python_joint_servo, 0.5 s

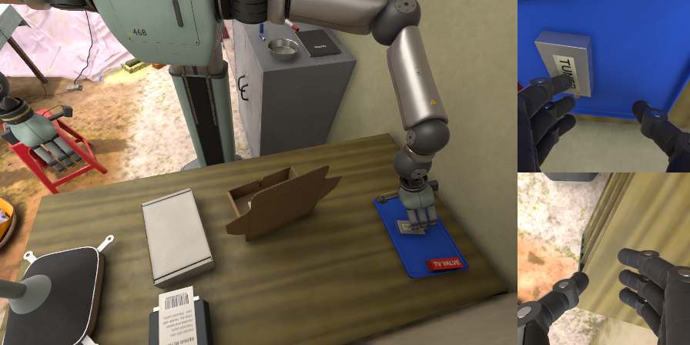R joints 109 67 -113 134 -73 1 106, 393 -266 142, 6 12 -99, 64 76 13, 30, tips 0 -24 145, 23 23 146, 0 23 146, -23 23 146. L joints 87 82 -113 77 -56 -25 87, 432 763 44, 10 51 -86, -99 -1 -13, 57, tips 0 38 145, 23 -39 147, 0 -36 147, -23 -36 147. Torso joints 738. Base. Camera 760 295 674, -57 -2 -82, -7 100 2
right.servo_j([1.896, 1.168, -1.967, 2.346, -1.280, 0.013, 1.857])
right.gripper.move(0.030)
right.move_thumb(0.000, -0.024, 0.145)
right.move_index(0.023, 0.023, 0.146)
right.move_middle(0.000, 0.023, 0.146)
right.move_ring(-0.023, 0.023, 0.146)
left.servo_j([1.520, 1.439, -1.965, 1.344, -0.979, -0.430, 1.519])
left.gripper.move(0.057)
left.move_thumb(0.000, 0.038, 0.145)
left.move_index(0.023, -0.039, 0.147)
left.move_middle(0.000, -0.036, 0.147)
left.move_ring(-0.023, -0.036, 0.147)
torso.move(0.738)
base.move(0.000, 0.000, 0.000)

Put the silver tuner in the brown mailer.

right.servo_j([1.890, 1.165, -1.969, 2.341, -1.275, 0.008, 1.853])
right.move_thumb(0.000, -0.025, 0.145)
right.move_index(0.023, 0.022, 0.146)
right.move_ring(-0.023, 0.022, 0.146)
left.servo_j([1.587, 1.458, -1.895, 1.329, -1.178, -0.231, 1.504])
left.gripper.move(0.058)
left.move_thumb(0.000, 0.039, 0.145)
left.move_index(0.023, -0.035, 0.147)
torso.move(0.740)
